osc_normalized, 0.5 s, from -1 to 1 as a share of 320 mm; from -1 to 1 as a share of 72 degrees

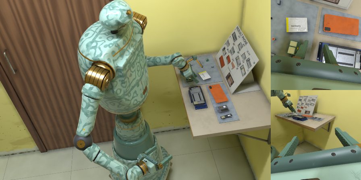R 322 -270 911, 46 88 -7, 87 -43 24, 110. L 341 352 891, 50 23 -84, 42 -91 0, 45. Base. Camera 741 -1170 2285, -36 64 -68, 92 37 -14

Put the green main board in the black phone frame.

[0.000, 0.000, 0.000, 0.000, 0.000, 0.000, -1.00, -0.124, 0.161, -0.093, -0.092, 0.195, -0.020, 0.18, 0.000, 0.000, 0.000]
